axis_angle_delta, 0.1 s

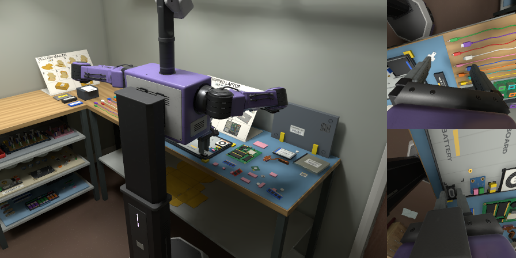R 249 -47 47, 0 0 -100, 99 -10 0, 27. L 301 419 131, 0 0 -100, 50 87 0, 94. Base. Camera -841 -836 840, 70 55 -45, 62 -78 1

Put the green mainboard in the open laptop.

right position: 0.0 -0.1 0.2; rotation: -0.99 0.13 -0.05 0.1
left position: 0.0 0.0 0.0
base: 0.0 0.0 0.0
